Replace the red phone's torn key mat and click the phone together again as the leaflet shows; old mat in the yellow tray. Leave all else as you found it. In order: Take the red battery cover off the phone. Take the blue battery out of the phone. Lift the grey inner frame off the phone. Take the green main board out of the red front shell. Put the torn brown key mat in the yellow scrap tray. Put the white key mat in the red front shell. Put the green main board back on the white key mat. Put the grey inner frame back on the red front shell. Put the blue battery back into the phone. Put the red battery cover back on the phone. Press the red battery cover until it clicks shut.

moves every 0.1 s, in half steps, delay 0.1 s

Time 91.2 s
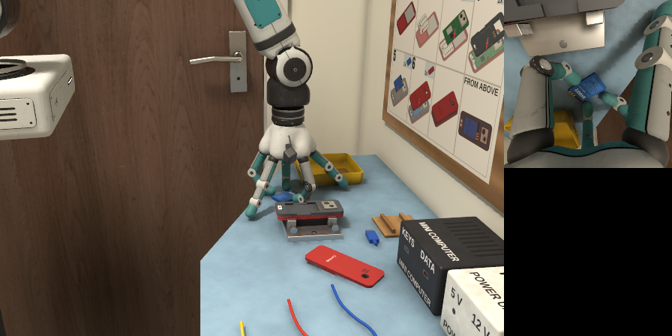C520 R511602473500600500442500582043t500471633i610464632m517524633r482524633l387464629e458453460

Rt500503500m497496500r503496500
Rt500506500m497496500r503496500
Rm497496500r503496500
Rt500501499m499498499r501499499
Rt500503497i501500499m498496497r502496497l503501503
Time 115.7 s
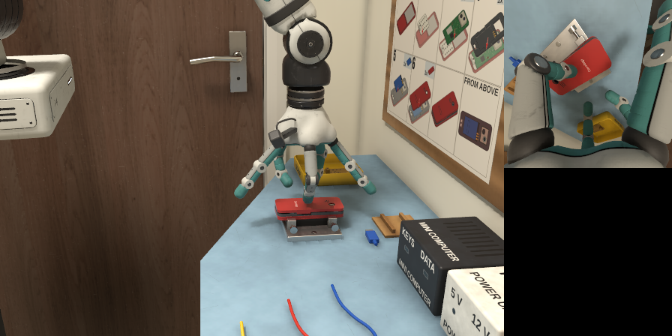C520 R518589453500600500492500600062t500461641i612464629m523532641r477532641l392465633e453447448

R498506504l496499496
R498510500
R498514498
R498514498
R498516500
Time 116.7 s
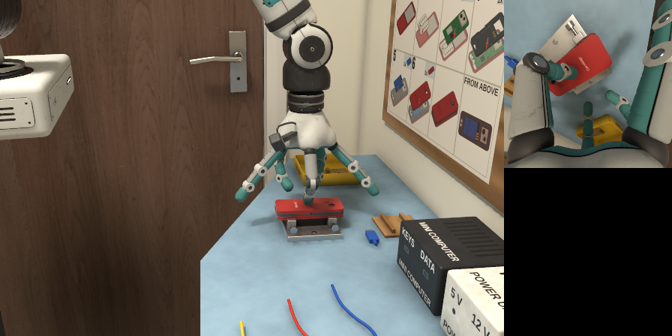C520 R518591453500600498492502600061t500462639i612464629m523532641r477532641l387464629e455449450

hold
hold
R498512500t500494507m502502503r498502503
R498506500t500489510m504505506r496505506
R498494500t500483510m506507505r494507505
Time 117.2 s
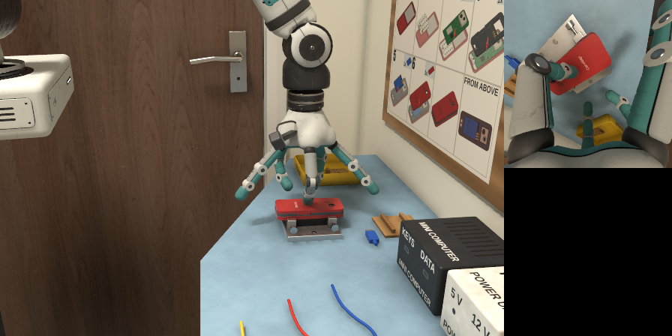C520 R518591454500600497492503600064t500462642i612464629m524533643r476533643l387464629e455449450

R496482500t500479507m505506502r495507502
R490468497t500478504r497504501
R482452495t500493499
R472442494t500505497
R464442494t500509497m500501500
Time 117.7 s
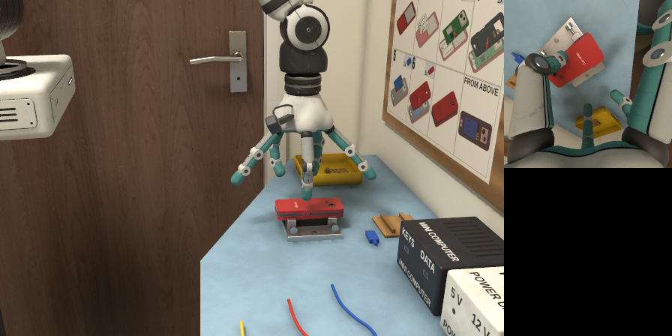C520 R516582454500600499491501600090t500441649i612464629m530540646r470541647l387464629e450444449

R462452496
R464462496
R474474497
R482482497
hold
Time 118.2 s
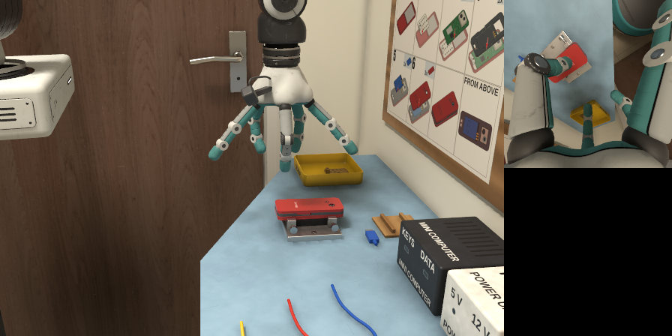C520 R507572453500600500491500600085t500449647i613464629m529541646r470541647l387464629e438435448

hold
hold
hold
hold
hold
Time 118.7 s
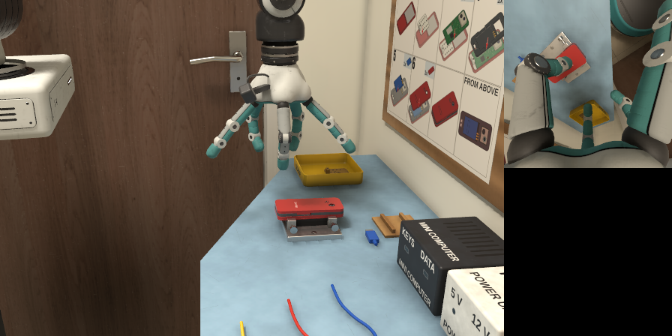C520 R507572453500600500491500600085t500449647i613464629m529541646r470541647l387464629e437434448

hold
hold
hold
hold
hold
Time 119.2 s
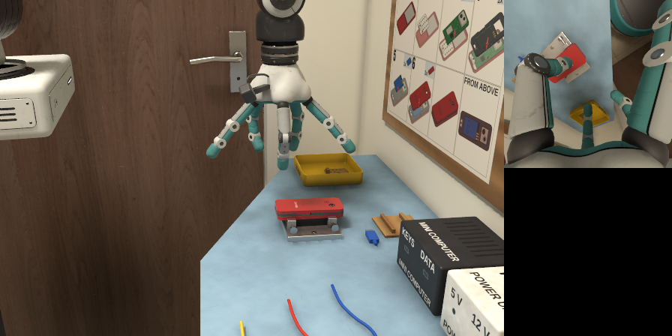C520 R507572453500600500491500600085t500449647i613464629m529541646r470541647l387464629e437434448

done
